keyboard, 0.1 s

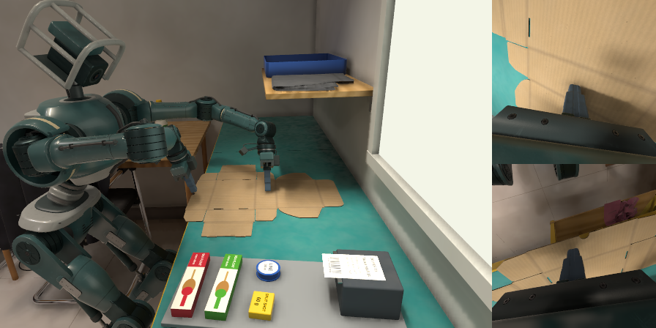R -201 499 1070, 26 95 16, 3 -17 98, 0. L 57 523 1104, 0 90 -43, 3 43 90, 0. Base. Camera 539, -1 36 93, 100 4 0

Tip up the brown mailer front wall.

R> a13 f6 w2 l1
